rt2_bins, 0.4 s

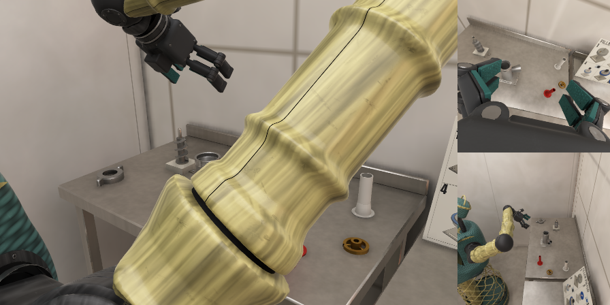R 605 -196 399, 66 -37 -65, -51 -86 -3, 112. Base. Camera -162 -363 545, 92 14 -36, 14 -99 -3

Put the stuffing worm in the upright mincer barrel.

0 143 136 130 128 123 140 0 128 128 128
